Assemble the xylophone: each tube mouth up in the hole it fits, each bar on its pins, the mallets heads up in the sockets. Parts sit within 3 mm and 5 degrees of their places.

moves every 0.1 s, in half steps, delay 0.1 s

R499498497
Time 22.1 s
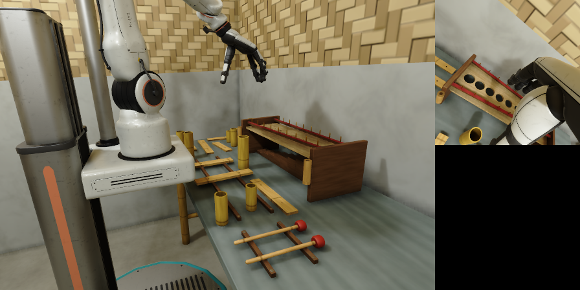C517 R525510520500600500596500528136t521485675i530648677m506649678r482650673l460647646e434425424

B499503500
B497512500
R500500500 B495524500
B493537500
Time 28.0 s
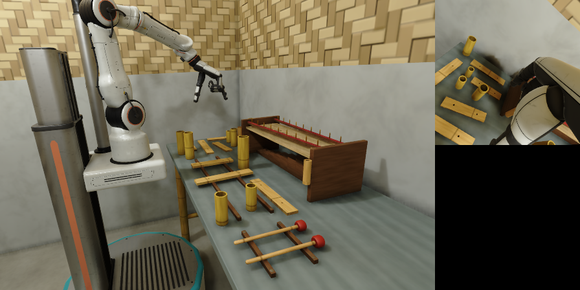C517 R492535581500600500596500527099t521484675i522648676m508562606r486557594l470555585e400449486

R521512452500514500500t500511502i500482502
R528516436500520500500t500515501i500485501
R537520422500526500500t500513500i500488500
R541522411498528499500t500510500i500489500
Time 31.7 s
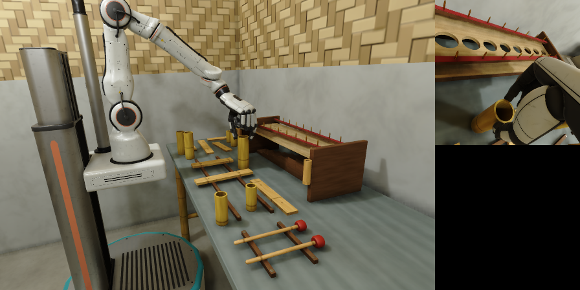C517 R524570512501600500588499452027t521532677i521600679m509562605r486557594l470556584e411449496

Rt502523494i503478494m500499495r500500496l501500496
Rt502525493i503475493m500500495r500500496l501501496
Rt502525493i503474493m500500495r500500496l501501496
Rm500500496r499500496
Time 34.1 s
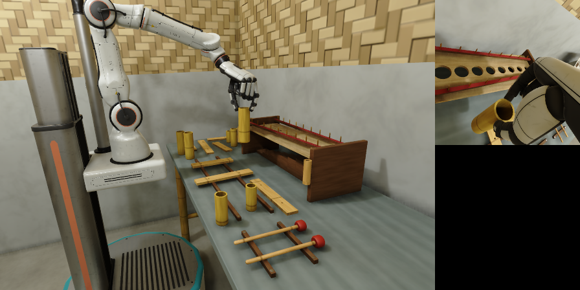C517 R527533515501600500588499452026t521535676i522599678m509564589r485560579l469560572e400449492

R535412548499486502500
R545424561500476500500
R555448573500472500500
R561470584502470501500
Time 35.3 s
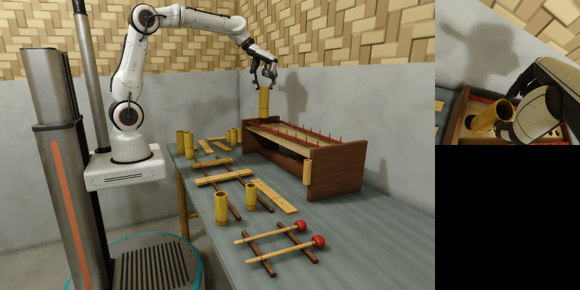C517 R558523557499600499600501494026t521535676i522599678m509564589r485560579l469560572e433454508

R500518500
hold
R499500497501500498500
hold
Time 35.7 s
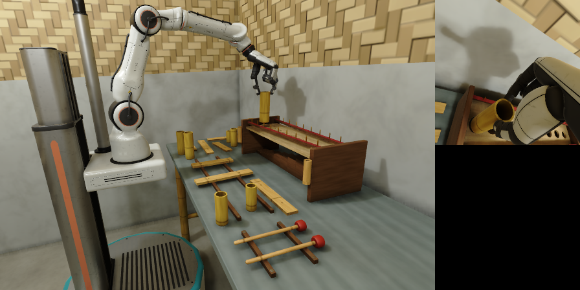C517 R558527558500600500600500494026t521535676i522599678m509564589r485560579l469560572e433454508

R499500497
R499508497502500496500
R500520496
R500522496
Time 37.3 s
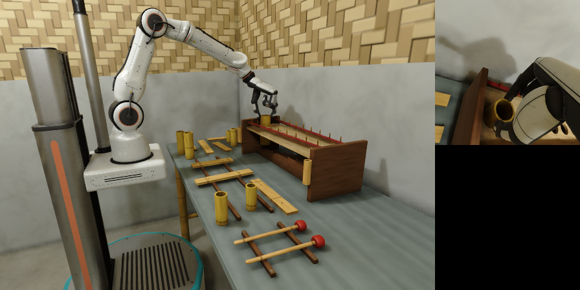C517 R559560558502600500600498494026t521535676i522599678m509564589r485560579l469560572e439457511

R498528499
R499514497
Rt504525494r500501500
hold
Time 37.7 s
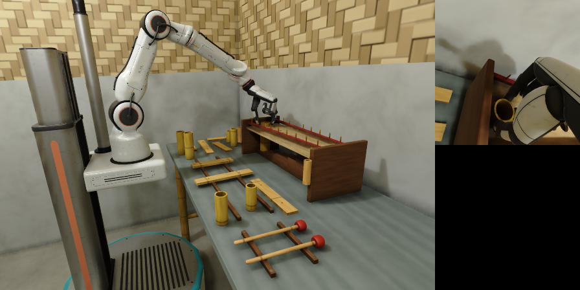C517 R559566558502600500600498494026t521534676i522599678m509564589r485560579l469560572e441457512

hold
Rt501513497i501487497
Rt499500500i500501500r500499500
Rt499499500
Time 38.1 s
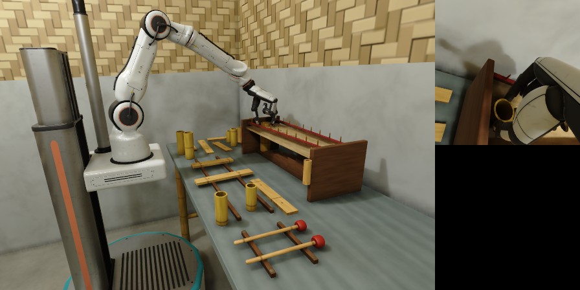C517 R559566558502600500600498494027t522534676i521599678m509564589r486561580l469560572e441457512

Rt500499500i501501500
Rt500499500i500501500
Rt500498500i500502500
Rt500495500i500505500m500499506r500499505l501497503
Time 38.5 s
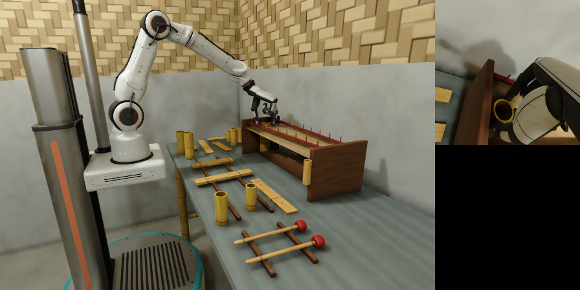C517 R559565558502600500600498494030t521532677i522602678m509564589r486560580l469560572e441457512

Rt500494500i500504500m500499508l500498503
Rt500494500m500499508r500496506l501498507
Rm500500509r500499508l501499505
Rm500500508r500499506
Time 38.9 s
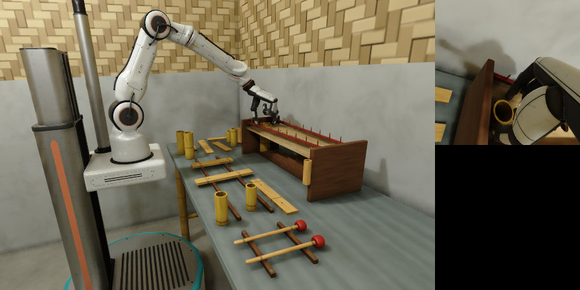C517 R559565557502600500600498494037t521526676i522606678m509562598r486557586l469557578e441457512

Rm500500506r500501505l500500502
Rr500500503l500500502
Rt500501500l500500502
Rl501500502
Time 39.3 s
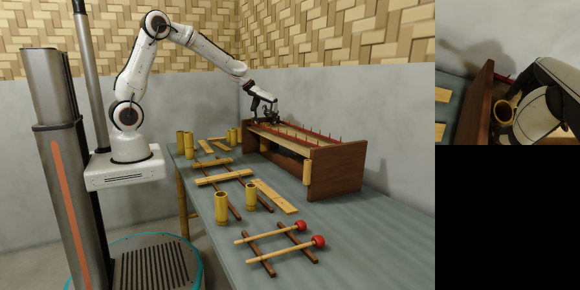C517 R559565557502600500600498494038t521525676i522606678m509562605r486557593l469556582e441457512

R498490499l501500502
R498476499t500502500
R498456499l500499502
R497444497
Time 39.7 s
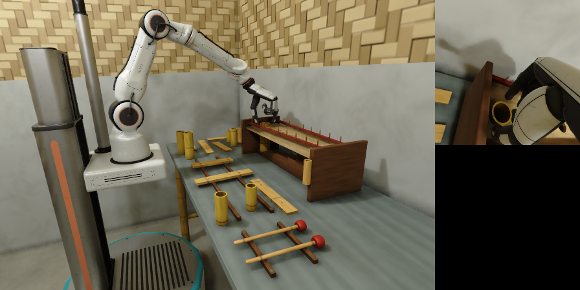C517 R559561558503600501600497494036t521527676i522606678m509562605r486557593l470556584e439456511

R493440497
R486450498
R466458498t500497500i500503500
R438470497
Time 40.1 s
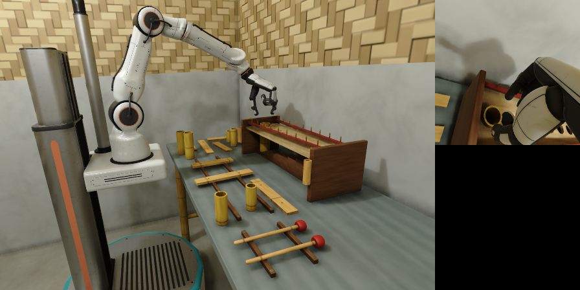C517 R555550557503600501600497494037t521526676i522607678m509562605r486557593l469555585e433454508

R414476497500506500500
R400484498499516502500
R391492495500526504500
R389498494500532504500
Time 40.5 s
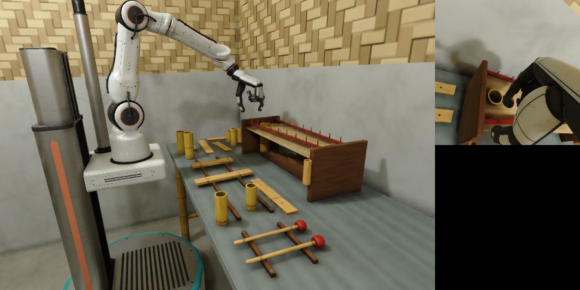C517 R535546557503600501599497483040t521524676i522609678m509562605r486557593l469555585e418450502

R391502495498534504500
R390504497498530504500
R390506497498526504500
R391506495498524505500
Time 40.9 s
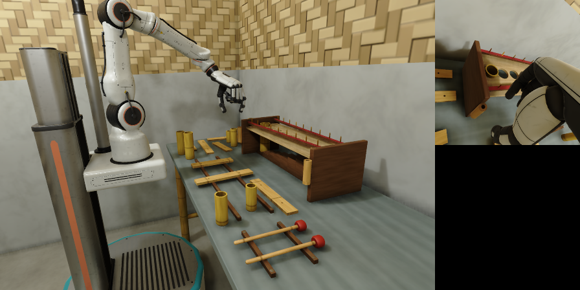C517 R511547557504600501592497461040t521524676i522609678m509562605r486557593l469555585e408449495

R391508495499526506500
R388512496499528506500
R392516496499532506500
R390520497499538506500
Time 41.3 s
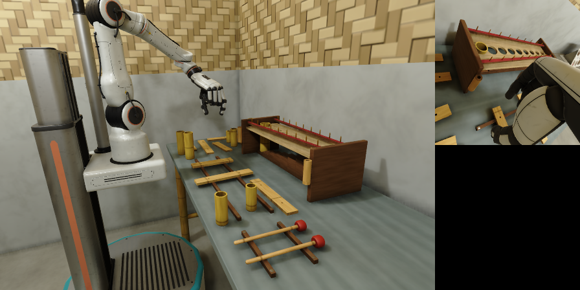C517 R488549556503600501582498442040t521524676i522609678m509562605r486557593l469555585e404449489

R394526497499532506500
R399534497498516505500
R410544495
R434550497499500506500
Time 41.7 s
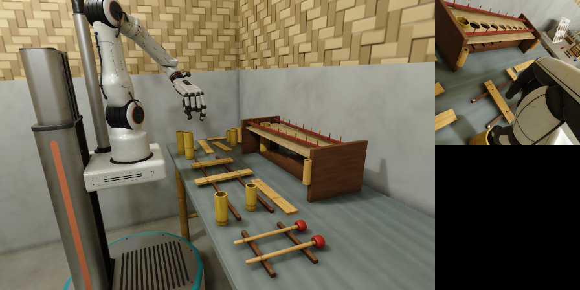C517 R466556556503600499573497431040t521524676i522609678m509562605r486557593l469555585e404449488

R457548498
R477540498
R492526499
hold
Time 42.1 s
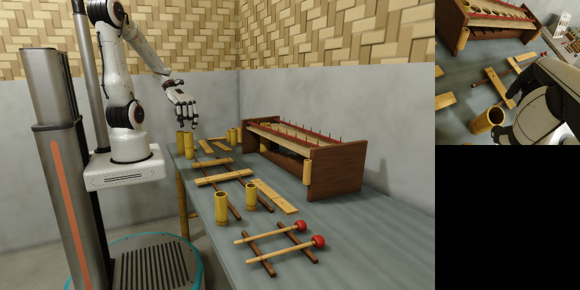C517 R460565556501600499573499431040t521524676i522609678m509562605r486557593l469555585e405449490

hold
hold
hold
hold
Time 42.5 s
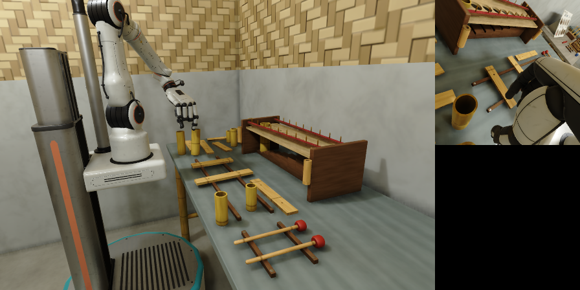C517 R460565556500600500573499431040t521524676i522609678m509562605r486557593l469555585e405449490

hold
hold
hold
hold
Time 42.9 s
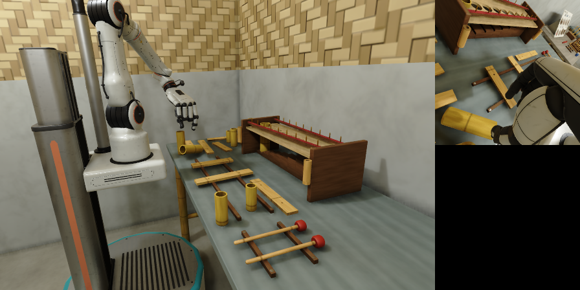C517 R460565556500600500573500431040t521524676i522609678m509562605r486557593l469555585e405449490

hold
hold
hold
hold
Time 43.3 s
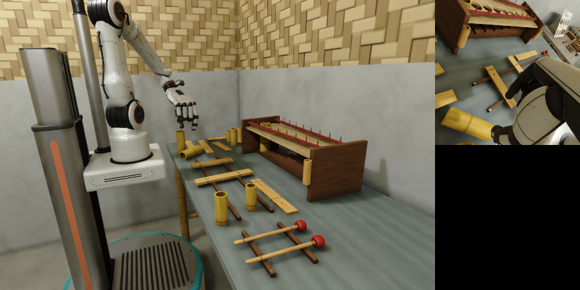C517 R460565556500600500573500431040t521524676i522609678m509562605r486557593l469555585e405449490

R496490505t500501500i500499500
R491480511
R487482518500498500500
R486492522500492500500
R478498536500484500500
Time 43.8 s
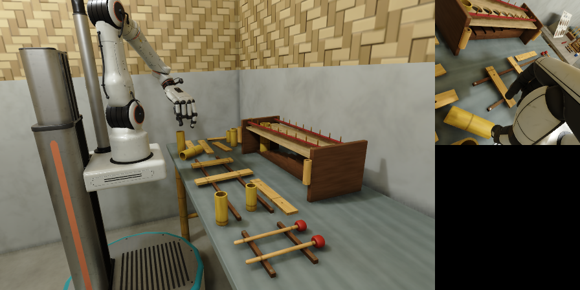C517 R458562559501600499573499432039t521525676i522608678m509562605r486557593l469555585e406449491

R469502545502476501500
R467506549501472503500
R469510545501472503500
R477512538502482501500
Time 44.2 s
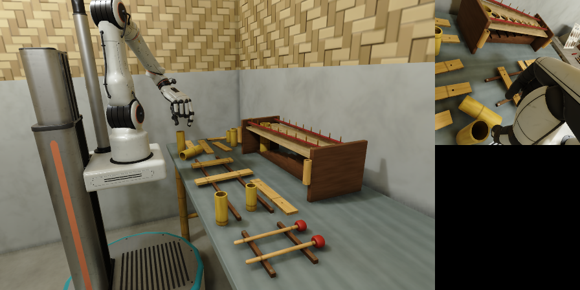C517 R452563569500600499584499446039t521525676i522608678m509562605r486557593l469555585e407449494

R484514526502490501500
R488518517
R491520511
R496514505
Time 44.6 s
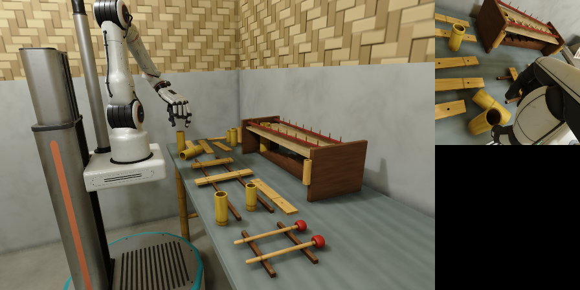C517 R448567574501600499588499452039t521525676i522608678m509562605r486557593l469555585e407449499

hold
hold
R501498498
R501500498t500503500i500497500
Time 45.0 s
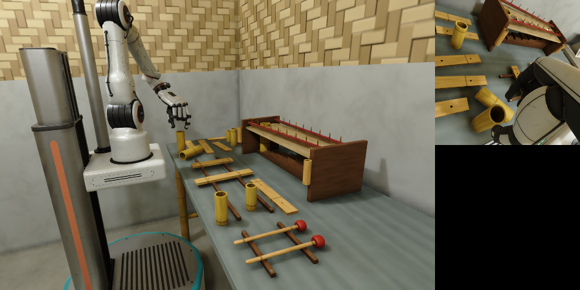C517 R448568575500600500588500452039t521525676i522608678m509562605r486557593l469555585e407449499

R501508498t500504500
R501518498t501512499i501489499m500500497r500501497l501501497
R501524498t500502500i500497500m500499500r500500501l501500500
R501524498i499501500r500500501
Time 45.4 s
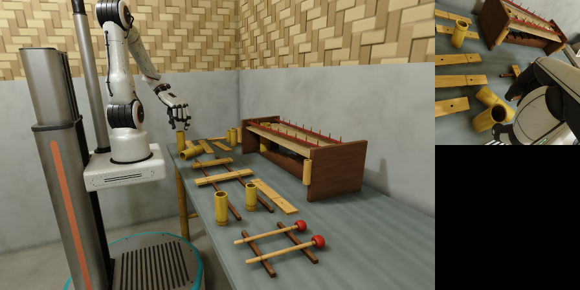C517 R448571575500600500588500452027t522533676i522601678m509562603r486557592l470556583e407449502

R499520497m500500502
R499518497
R501510498t500499500
hold
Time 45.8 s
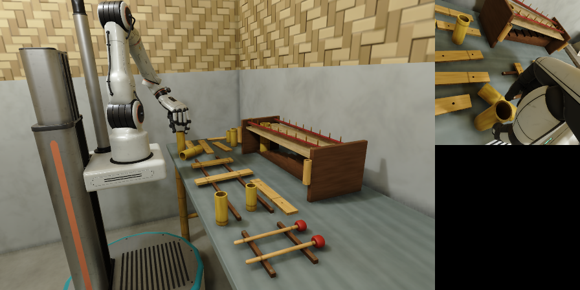C517 R448575575500600499588500452032t522529676i521604678m509562605r486557594l470555585e408449504

hold
Rt500503500i500497500
Rt500509500i500492500
Rt500501500i500499500
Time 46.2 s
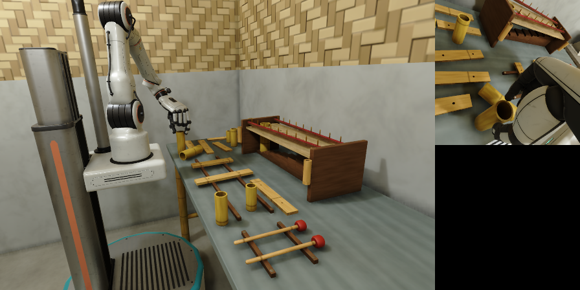C517 R448575575500600500588500452027t522533676i521601678m509562605r486557594l470555585e408449504

Rt500506499i501493499m500500498r500500499l500500499
Rt501515497i502484497m500500495r500500496l500500496
Rt502525494i503476494r500500496l501500496
Rt502524494i503478494m500500495r500500496l501501496
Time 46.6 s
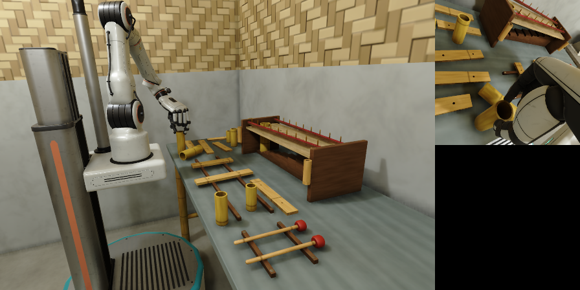C517 R448575575500600500588500452021t522537676i522596678m509562601r486557590l470555581e408449504

Rt502524494i503477494m500500496r500500496l501501496
Rm500500496r500500496
Rm500500496r500501496l500501497
Ri502477493m500500496r500501496l500501497
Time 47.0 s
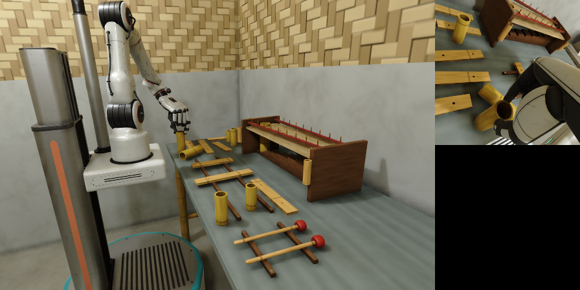C517 R448575575500600500588500452021t522537676i523596678m509562596r486557585l470557577e408449504

R501496498m500500496r499501496l500501497
R501484498m500500496r499501496l500501497
R501466498
R507444494m500502498r500502498l500501498
